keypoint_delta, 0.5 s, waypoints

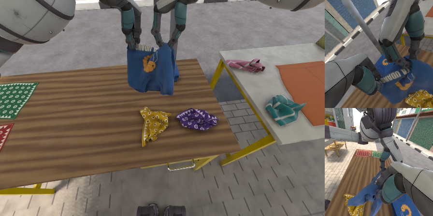R 16 241 427, -8 94 -33, -97 1 25, 2, tips 22 50 151, 31 73 154, 6 72 154. L -110 257 458, -5 99 -16, -26 -17 -95, 0, tips 23 -50 152, 28 -71 155, 6 -69 154. Base. Head 0 56. Camera 1406, 0 83 56, 100 0 0

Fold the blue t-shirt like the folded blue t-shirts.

R499499499496501501505501499t502518492i499484494m500492497 L499499499500501500500501500t501479491i500519492m500508496 B521444475
